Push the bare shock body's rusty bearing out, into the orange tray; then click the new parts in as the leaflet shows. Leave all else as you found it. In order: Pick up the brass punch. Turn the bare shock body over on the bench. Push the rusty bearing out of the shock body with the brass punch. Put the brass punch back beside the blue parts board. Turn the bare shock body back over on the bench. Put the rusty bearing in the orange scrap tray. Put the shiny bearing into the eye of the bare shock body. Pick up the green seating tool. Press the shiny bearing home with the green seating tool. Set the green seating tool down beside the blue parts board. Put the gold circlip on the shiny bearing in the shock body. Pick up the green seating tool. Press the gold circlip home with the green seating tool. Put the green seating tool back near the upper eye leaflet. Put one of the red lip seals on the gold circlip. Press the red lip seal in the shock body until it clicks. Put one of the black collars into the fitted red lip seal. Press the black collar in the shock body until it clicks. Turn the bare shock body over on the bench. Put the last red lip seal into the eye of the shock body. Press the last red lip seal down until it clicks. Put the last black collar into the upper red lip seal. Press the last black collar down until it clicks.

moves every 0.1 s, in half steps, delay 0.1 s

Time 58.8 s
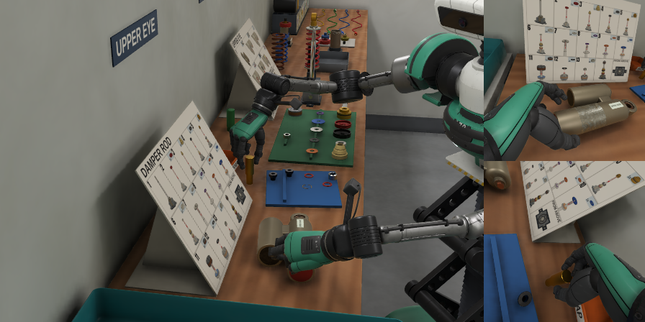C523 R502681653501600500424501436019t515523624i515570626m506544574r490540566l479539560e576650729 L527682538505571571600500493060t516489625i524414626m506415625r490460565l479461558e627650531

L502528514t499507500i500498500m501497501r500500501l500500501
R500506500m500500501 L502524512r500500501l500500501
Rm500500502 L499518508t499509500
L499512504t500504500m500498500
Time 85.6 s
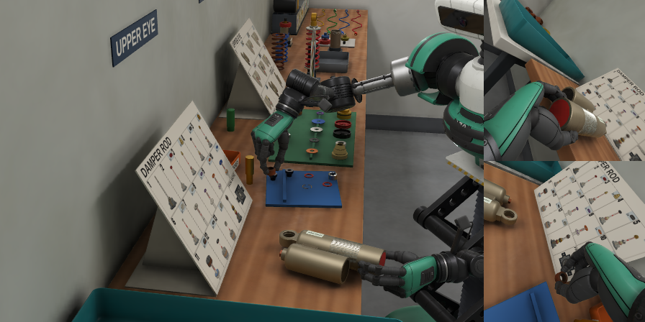C523 R515668622499600500421500438009t515531624i515564625m507545563r490543556l478541551e566649710 L564690544410504544544500590049t515488624i524424625m506425626r490457556l478458551e699687562

R447490606i501494498l500500501
R443496608500502500500
R443498606502504500500
R443502604t500508498i501492498
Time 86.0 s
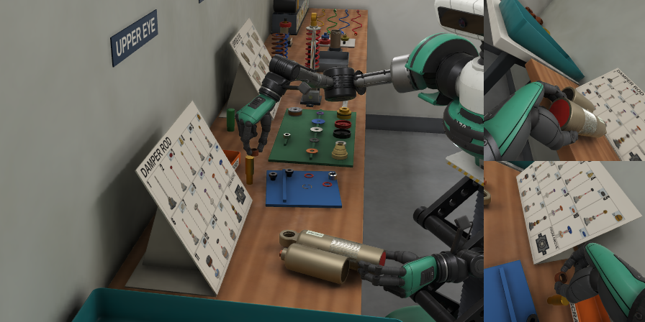C523 R503664646500600500420500440009t515530624i515564625m507545563r490543556l478542551e571645724 L564690544410504544544500590049t515488624i524424625m506425626r490457556l478458551e700687562

R440510598500504500500t500510497i501491497l501500500
R433524589t501512497i502489497
R433538575t502513496i502487496
R433548559502502500500t502515496i502486496
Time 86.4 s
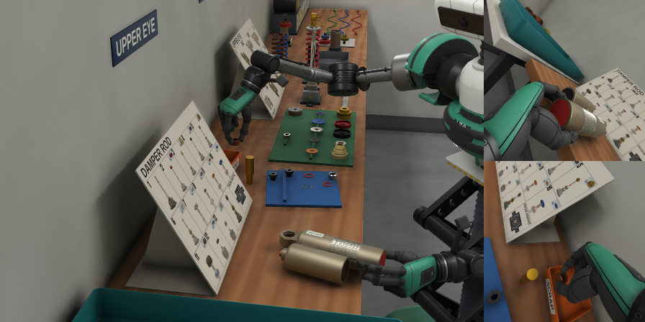C523 R492666663500600500419500442009t515530624i516564625m507545563r490543556l478542551e573644728 L564690544410504544544500590049t515488624i524424625m506425626r490457556l478458551e699687562

R445544541t502515495i502485495
R461534527t502516495
R477518513
R491508505t502513496i502487496
